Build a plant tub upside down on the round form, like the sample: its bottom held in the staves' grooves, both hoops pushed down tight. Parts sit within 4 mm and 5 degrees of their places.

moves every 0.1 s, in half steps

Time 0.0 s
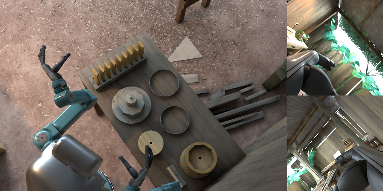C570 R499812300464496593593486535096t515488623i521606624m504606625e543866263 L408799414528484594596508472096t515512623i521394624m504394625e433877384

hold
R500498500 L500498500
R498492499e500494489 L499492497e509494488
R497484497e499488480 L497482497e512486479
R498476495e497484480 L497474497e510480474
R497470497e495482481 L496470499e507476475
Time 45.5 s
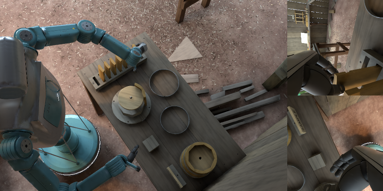C570 R500864313549542576477591465029t515524624i521569625m504569625e419840258 L499883467458574552418492444011t515466625i521440626m504440626e435822455

L500458500
L500442500500504500500
L503432499500512500500
L503430497500520500500
L507432492500528500500
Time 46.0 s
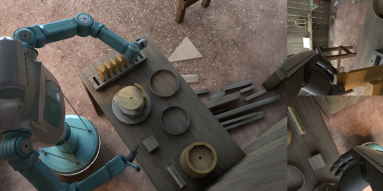C570 R500864313549542576477591465029t515524624i521569625m504569625e419840258 L500868466463574556413493451011t515466625i521441626m504440626e433816463

L511434489500534500500e486464537
L515436489500538500500e486462535
L516440487500538500500
L516444485499538502500
L517450483499538502500
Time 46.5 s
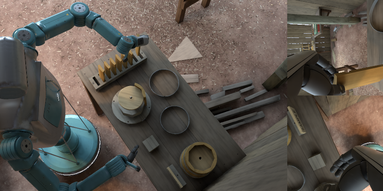C570 R500864313549542576477591465029t515524624i521569625m504569625e419841258 L504851463484574565402493484011t515466625i521441626m504440626e430807472

L516456480500538500500
L512464479500538500500
L510470480500538500500
L506476479500538500500
L502482479500538500500
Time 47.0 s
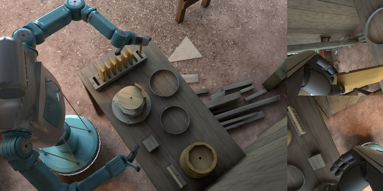C570 R500864313549542576477591465029t515524624i521569625m504569625e419841258 L508841458508574567402493520011t515466625i521441626m504440626e425803477

L498486478500538500500
L496492477500538500500
L493498474500538500500e475490520
L489502472500538500500e472490522
L485504471497538501500
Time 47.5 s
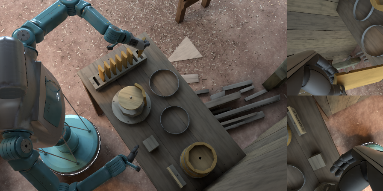C570 R500864313549542576477591465029t515524624i521569625m504569625e419840258 L507839451531574560416493553011t515466625i521441626m504440626e419801483

L484510470497538501500
L480514469500538500500
L477520465500538500500
L476522463500538500500
L473528460500538500500
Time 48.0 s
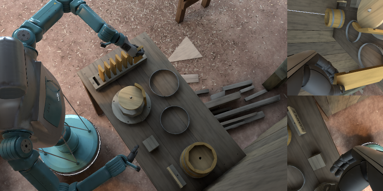C570 R500864313549542576477591465029t515524624i521569625m504569625e419840258 L502844441550574545440493580011t515466625i521441626m504440626e412801487

L468534456500538500500
L467538453499538502500
L464546450499538502500
L463556445500538500500
L468564443500536500500
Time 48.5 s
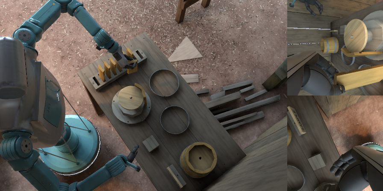C570 R500864313549542576477591465029t515524624i521569625m504569625e419840258 L493855427563574525472492596011t515466625i521441626m504440626e408804488

L475570443500532500500
L483570450500524500500
L492562460500516500500e522524481
L497548473499508502500
L500532483
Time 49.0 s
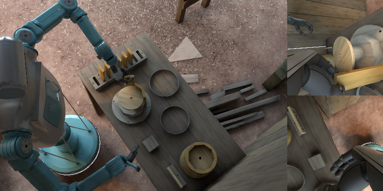C570 R500864313549542576476591465029t515524624i521569625m504569625e419840258 L490871415566574512491492599011t515466625i521441626m504440626e413811484

L499516491
L501504498
hold
hold
L500504494498502499500
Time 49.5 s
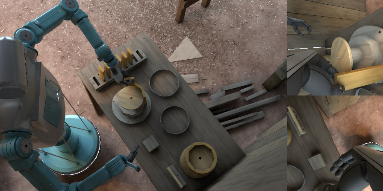C570 R500864313549542576477591465029t515524624i521569625m504569625e419840258 L490875413566574512491492599011t515466625i521441626m504440626e413812483

L502510490496506499500
L501516487494506500500
L502516488494506500500t500483495m501507497
L501520492492504499500
L501520496490502498500
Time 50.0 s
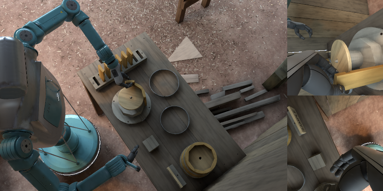C570 R500864313549542576477591465029t515524624i521569625m504569625e419840258 L490879410567574504496498600011t515466625i521441626m504440626e415814482

L499518497492500499500
L501512498496500500500
L500506494502500501500
L502502490506500500500
L500502489508500501500
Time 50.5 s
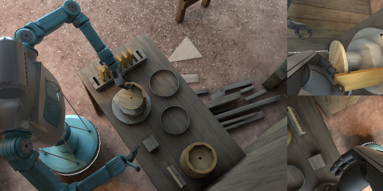C570 R500864313549542576477591465029t515524624i521569625m504569625e419840258 L490882409567574502496500600011t514466625i521441626m504440626e415816481

L500500494508500501500t502483494
L501500496
hold
hold
hold
Lt501491497i500506498m500503498
